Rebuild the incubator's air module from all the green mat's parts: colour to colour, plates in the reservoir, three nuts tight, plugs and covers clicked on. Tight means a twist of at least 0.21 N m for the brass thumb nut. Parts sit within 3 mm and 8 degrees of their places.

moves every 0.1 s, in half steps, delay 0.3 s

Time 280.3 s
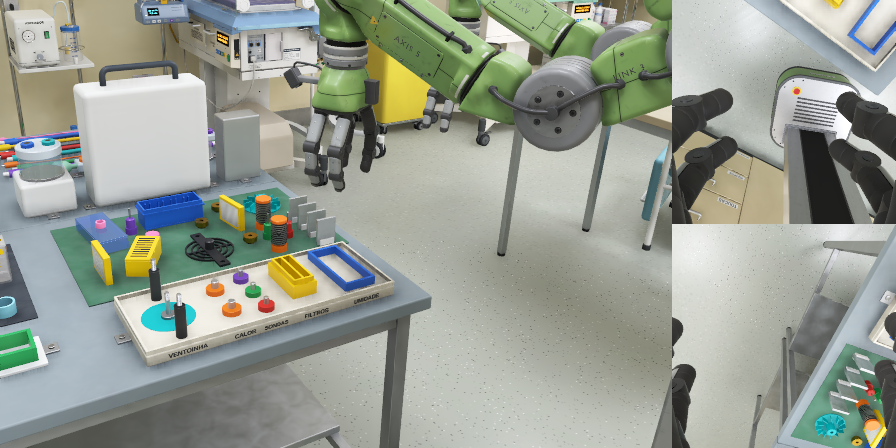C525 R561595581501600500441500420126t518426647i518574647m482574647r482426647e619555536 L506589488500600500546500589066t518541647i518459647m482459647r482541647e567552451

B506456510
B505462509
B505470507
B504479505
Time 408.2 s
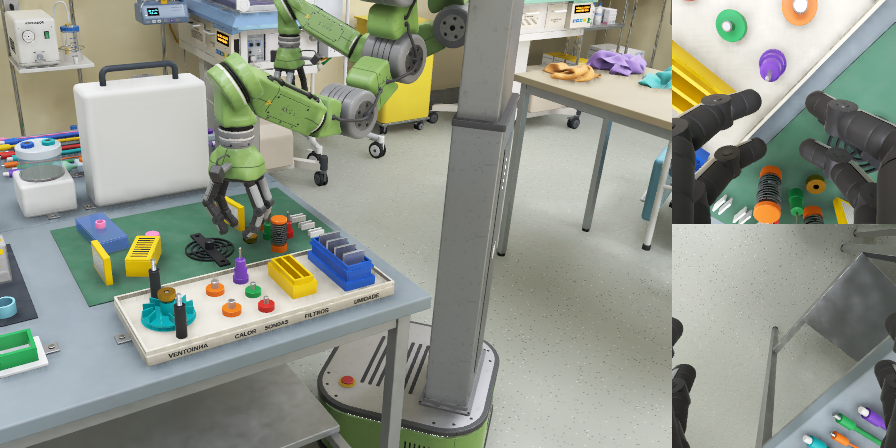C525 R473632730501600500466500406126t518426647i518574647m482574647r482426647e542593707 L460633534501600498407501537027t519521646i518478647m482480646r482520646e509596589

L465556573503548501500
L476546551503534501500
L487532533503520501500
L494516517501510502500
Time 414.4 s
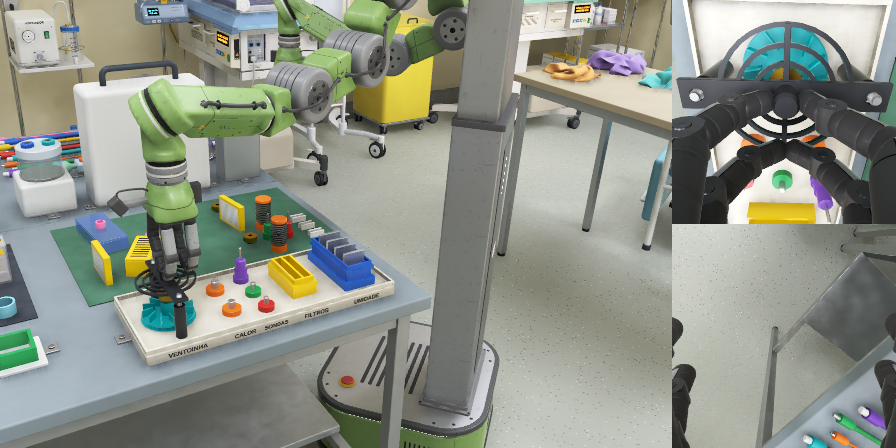C525 R473632730501600500466500406126t518426647i518574647m482574647r482426647e542593707 L440635496501600501449500586013t519515647i518486647m482496644r482508644e486579556

L503508501
L503506501
L503504501t500490496i500515494m500507496r500492497
Lt500488495i500517493m500510495r500490495
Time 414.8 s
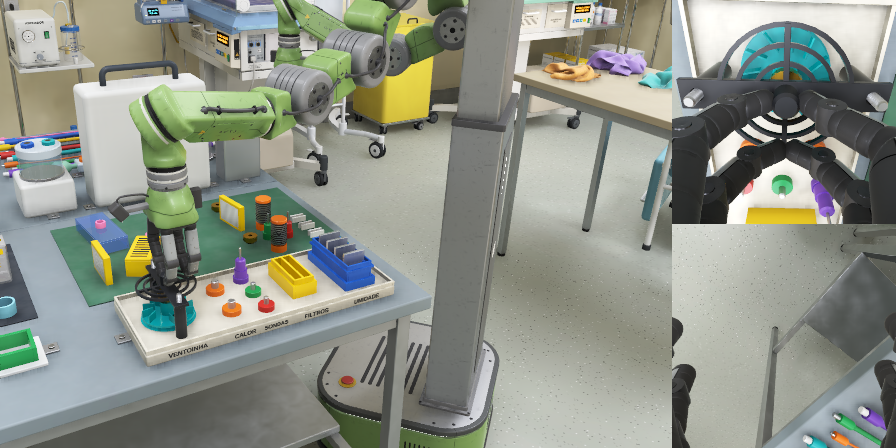C525 R473632730501600500466500406126t518426647i518574647m482574647r482426647e542593707 L440637496501600501449500586013t519515647i518486647m482496644r482508644e486580556

Lt500486494i500520491m500512494r500487494
Lt500485493i500522489m500514492r500485492
Lt500488495i500518492m500512494r500488494
L503500501t500496498i500506498m500504498r500496498
L501496502t500501500i500499500m500499500r500501500
Lt500501500i500498500m500498500r500502500
Lt500502500i500498500m500498500r500502500
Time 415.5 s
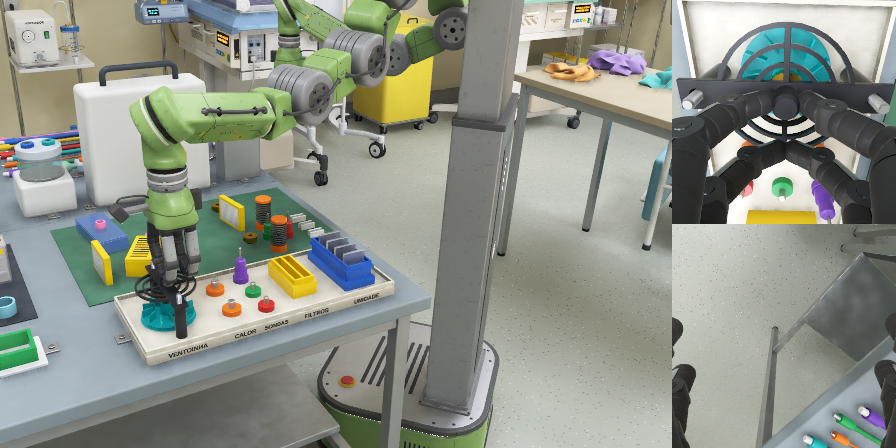C525 R473632730501600500466500406126t518426647i518574647m482574647r482426647e542593707 L440638495501600500449500586012t519515646i518487647m482496644r482507644e486580556

Lt500502500i500498500m500498500r500502500
Lt500506500i500494500m500492501r500507501
L503496501t500511500i500490500m500483502r500514502
L503492501t500515500i500485500m500477502r500519502
L503476501t500517500i500483499m500476501r500522501
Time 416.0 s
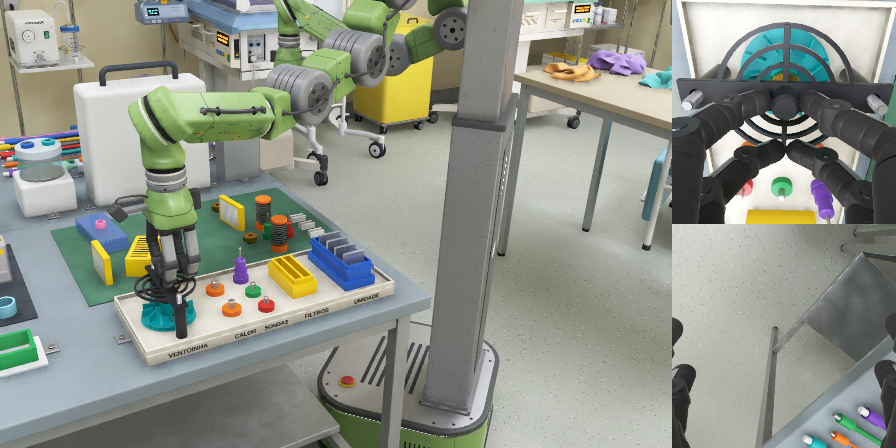C525 R473632730501600500466500406126t518426647i518574647m482574647r482426647e542593707 L440638496501600501449500586018t519518646i518484647m482494644r482510644e486580556

L500462506500496500500t500516500i500483500m500479501r500520501
L480454533500478500500t500509500m500486500r500514500
L457456563500460500500
L438474587500444500500
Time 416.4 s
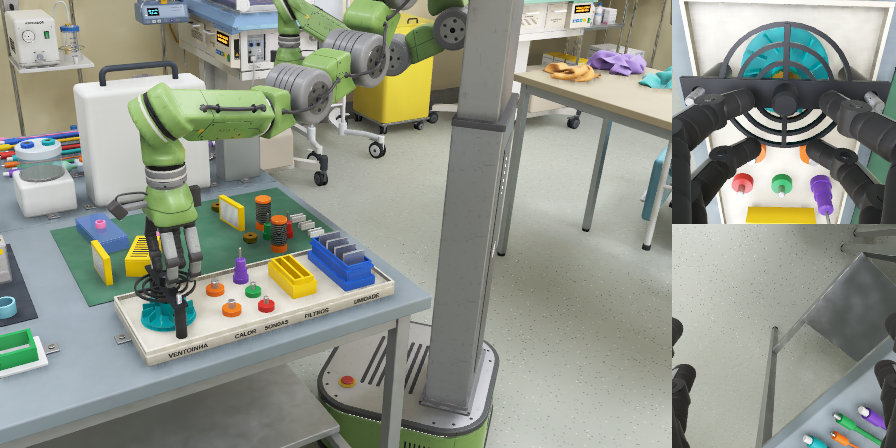C525 R473632730501600500466500406126t518426647i518574647m482574647r482426647e542593707 L440635496501600500449500586046t519533647i518470647m482473646r482527646e486579556

L431494600500436500500
L428508604500434500500
L429516601500434500500
L429520601501432502500
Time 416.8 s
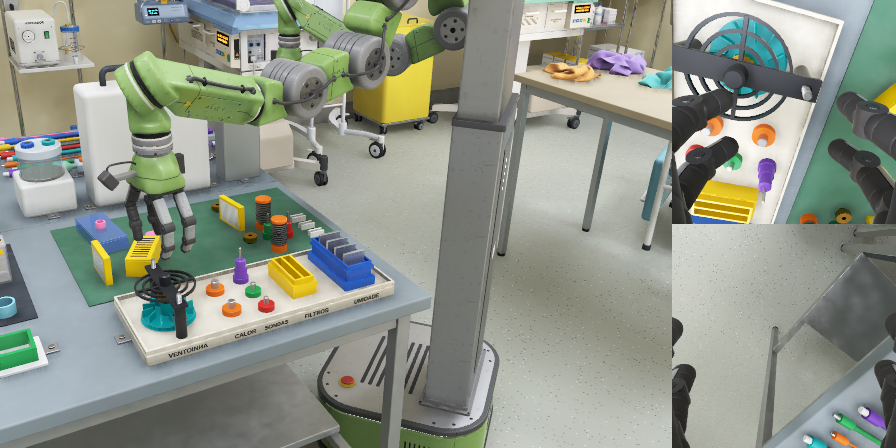C525 R473632730501600500466500406126t518426647i518574647m482574647r482426647e542593707 L431627507501600500428500569067t519542647i518459647m482459647r482541647e483579562

L431522600501434502500
L430524599501434502500
L428524599501434502500
L431524600500434500500
